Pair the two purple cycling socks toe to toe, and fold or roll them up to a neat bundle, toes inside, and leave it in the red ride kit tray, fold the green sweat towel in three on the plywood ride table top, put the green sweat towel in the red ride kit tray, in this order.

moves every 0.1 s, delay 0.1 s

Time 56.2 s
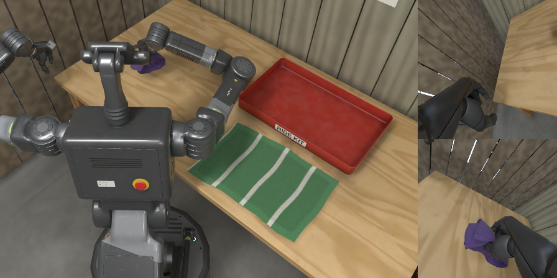C553 R438766545500600500450501587000t514547623i515574625m506546563r490542556l478542551e523744507 L348758532500600500498500400024t515480624i515427625m507456574r490460566l479461559e298734451

hold
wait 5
R502498499 L502499499
R512496498501503500500 L509499498t500499500
R524493496501507500500e518495492 L518499498t500492499i500507499m500500499r500500499l500500499
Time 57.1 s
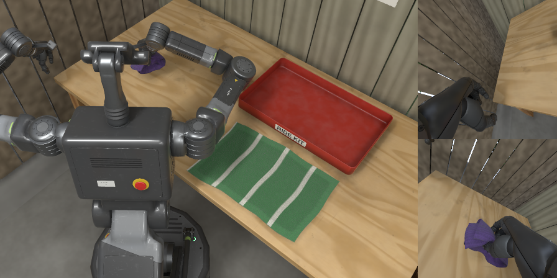C553 R439765545500600500451500587000t514547623i515574625m506546563r490543556l478542551e523744507 L349758532501600500499500400024t515480624i515427625m507456574r490460566l479461559e298734452

R540490493500511501500e529493485 L528500497t500498500i500501500m499500500r499500500l500500501
R550488491500514500500 L536500496t500496500i500503500r499500500l500500501
R557487490500516500500 L543500495t501488497i501511498m500500498r500500498l500500499
R559488490500517500500 L548500495t500498500i500501500m501500500r501500500l501500500e514490536
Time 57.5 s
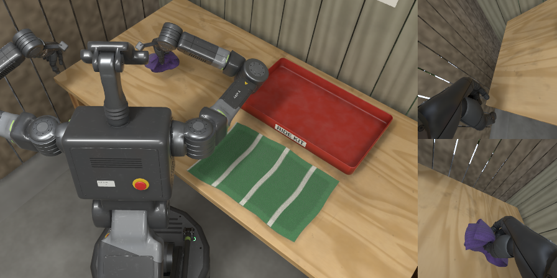C553 R457761542500600500467500595000t513547623i515574625m506546563r490543556l478542551e536742499 L362758531500600500498500400015t515473624i516432625m506456574r490460566l479461560e300733461

R559491491500517500500 L553501495500501500500t500503501m500500501l501500500
R558494491500516500500 L558501494r500500501l500500501
R555497490499516500500t506525488 L560502494
R553498491500515500500 L561501494t500502500
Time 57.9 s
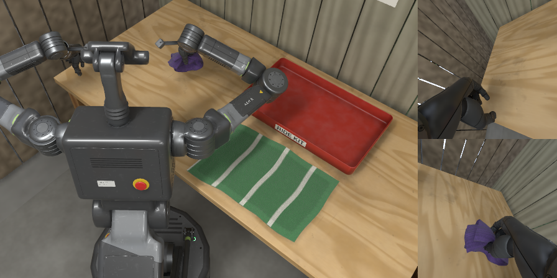C553 R479759538499600500489500599000t512547623i516573625m506546563r490543556l478542551e550741487 L384759529500600500498500400018t515476625i516431625m506456575r490460566l479461560e310728479

R551499491500515499500i503475493 L561501494e544487551
R551499491500515499500t507526488 L561501494e549486548
R551499491500515500500e523496464 L561501494e553487543
R551499491500515500500t507527488e521495462 L560502494e557489539
